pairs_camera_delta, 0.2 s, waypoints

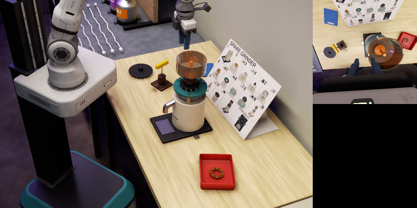R 110 -240 1792, 1 76 65, 36 60 -71, 35. Base. Camera 1343, 0 -76 -64

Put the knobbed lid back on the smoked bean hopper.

position x=-23 y=-23 z=+33 rotation rx=-0.1 ry=-0.3 rz=+0.0 | base forward=+0 left=+0 turn_left=+0.0
